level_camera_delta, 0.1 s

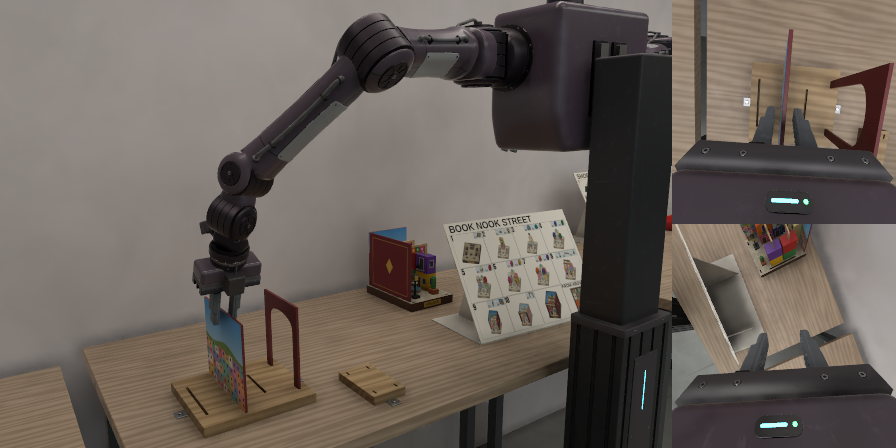R 516 98 1662, -30 95 -6, -21 0 98, 42. L -215 356 975, -18 94 29, 85 0 53, 24. Base. Camera 532, 0 19 98, 100 2 0

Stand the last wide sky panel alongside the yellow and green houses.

R500500500500500500500 L500513499500500500500 B500500500
